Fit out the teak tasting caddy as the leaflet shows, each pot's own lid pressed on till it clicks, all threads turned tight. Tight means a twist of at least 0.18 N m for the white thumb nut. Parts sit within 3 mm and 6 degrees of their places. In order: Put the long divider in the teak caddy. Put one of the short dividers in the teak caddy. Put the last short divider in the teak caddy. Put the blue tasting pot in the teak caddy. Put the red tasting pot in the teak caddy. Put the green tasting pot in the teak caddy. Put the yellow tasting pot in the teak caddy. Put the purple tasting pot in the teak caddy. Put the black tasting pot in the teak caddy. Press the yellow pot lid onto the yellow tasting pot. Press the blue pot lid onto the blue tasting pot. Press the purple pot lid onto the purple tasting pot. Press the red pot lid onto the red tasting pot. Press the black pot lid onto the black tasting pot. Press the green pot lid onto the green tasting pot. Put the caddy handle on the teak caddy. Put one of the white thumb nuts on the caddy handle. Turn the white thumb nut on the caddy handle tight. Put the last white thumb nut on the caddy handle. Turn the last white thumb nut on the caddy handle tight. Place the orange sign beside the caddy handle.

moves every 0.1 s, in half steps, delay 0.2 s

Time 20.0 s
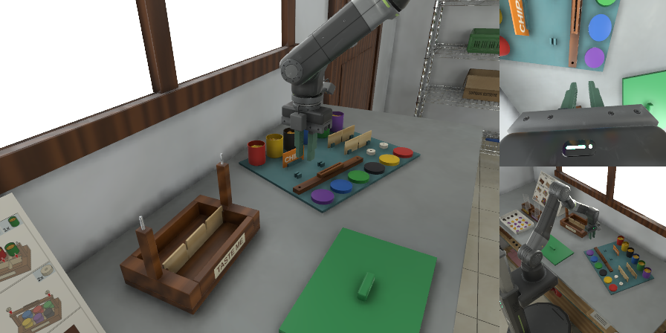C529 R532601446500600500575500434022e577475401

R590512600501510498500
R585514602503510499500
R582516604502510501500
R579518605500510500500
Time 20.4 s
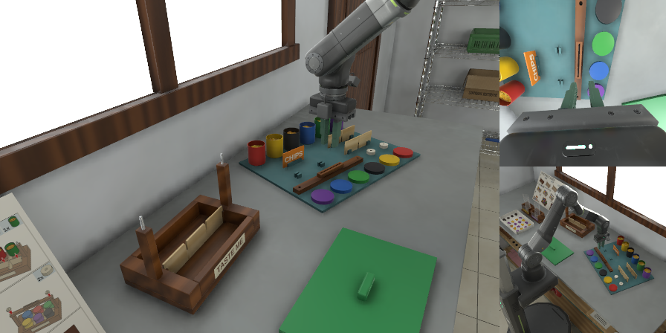C529 R549604465500600500571500430022e583476411

R576520608501510498500
R572524608503510499500
R565528604502510501500
R558532593500510500500
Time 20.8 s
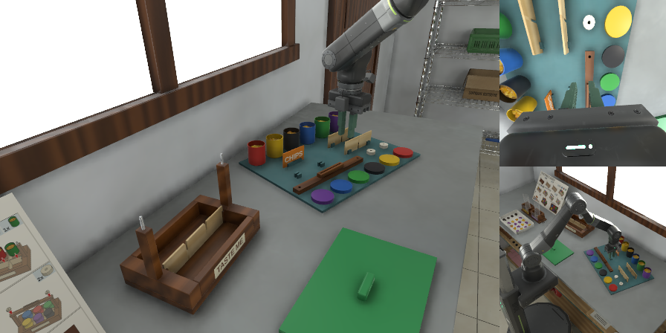C529 R566608489500600500566500425022e590482427

R543532570
R525528543503504499500
R510516519
hold
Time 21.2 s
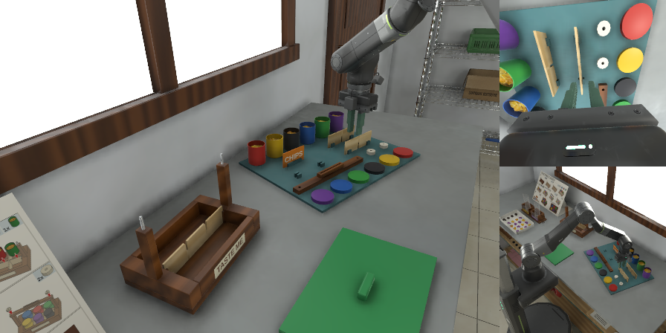C529 R577616508500600499561500421022e596495442

hold
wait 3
R499498496
R498498493
hold
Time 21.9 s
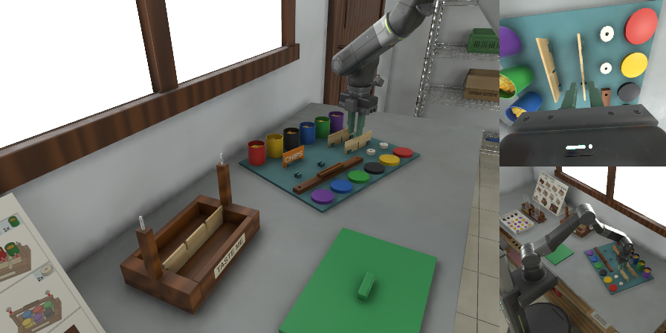C529 R577617509500600500561500421022e596495443

hold
R501498498
R501500498
R501514498
R501530498
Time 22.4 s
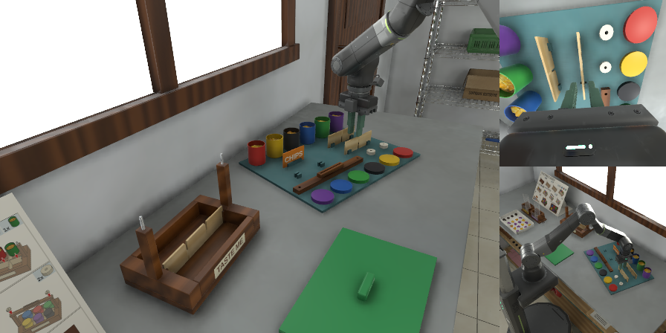C529 R577617508500600500561500421022e595495442

R501538498
R501538498
R501526496
R501512496
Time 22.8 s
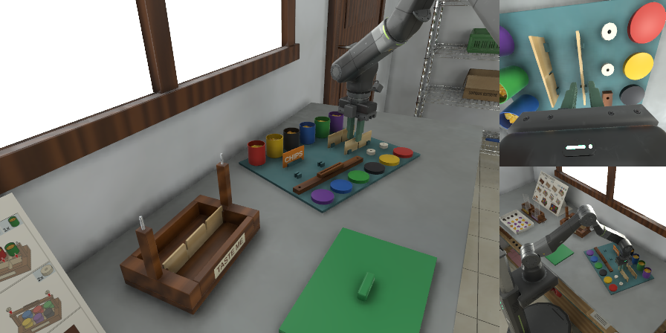C529 R577624508500600500561500421022e594500445

hold
hold
R501498498500500500478
hold
